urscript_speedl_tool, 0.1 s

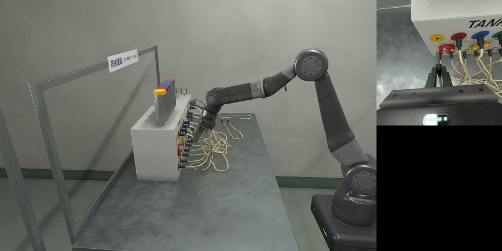R 11 478 1083, -47 88 6, 11 -1 99, 12. Base. Camera 686, -2 36 93, 100 5 0

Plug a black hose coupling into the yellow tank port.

speedl(in_tool([0.041, 0.009, 0.027, -0.02, 0.04, 0.03]), a=5)
rq_move(254)
set_base([0.000, 0.000, 0.00])
